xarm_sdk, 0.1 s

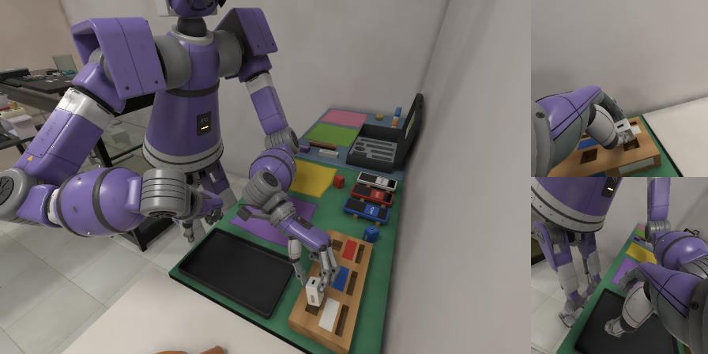R 260 -192 917, -17 -4 -99, -25 97 1, 64, tips 15 8 124, 24 86 126, 6 87 125, -10 41 66. L 542 -126 895, 43 -31 -85, -89 -31 -34, 18, tips 15 -29 124, 23 -62 125, 7 -62 125, -10 -42 56. Base. Camera 678 -409 1351, -57 61 -55, 74 67 -2
right.set_servo_cartesian([259.8, -191.9, 917.0, 179.7, -9.8, -165.7])
right.set_gripper_position(563)
right.move_thumb(14.9, 7.9, 124.4)
right.move_index(23.9, 86.3, 125.6)
right.move_middle(5.8, 86.7, 125.3)
right.move_ring(-9.7, 40.5, 66.1)
left.set_servo_cartesian([542.0, -125.9, 894.6, -158.1, -24.0, -80.0])
left.set_gripper_position(161)
left.move_thumb(14.9, -28.5, 124.0)
left.move_index(23.3, -61.5, 125.3)
left.move_middle(7.1, -61.9, 124.7)
left.move_ring(-10.4, -42.3, 56.1)
base.move(0.0, 0.0, 0.0)

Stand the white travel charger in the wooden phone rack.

right.set_servo_cartesian([259.8, -192.0, 917.0, 179.7, -9.8, -165.7])
right.set_gripper_position(566)
right.move_thumb(15.0, 7.5, 124.4)
right.move_index(23.9, 86.4, 125.6)
right.move_middle(5.8, 86.8, 125.3)
right.move_ring(-9.7, 40.5, 66.0)
left.set_servo_cartesian([542.9, -128.3, 889.7, -159.9, -25.9, -79.2])
left.set_gripper_position(29)
left.move_thumb(17.9, -55.8, 114.0)
left.move_index(21.3, -47.7, 120.9)
left.move_middle(6.0, -49.8, 119.5)
left.move_ring(-10.3, -42.4, 56.0)
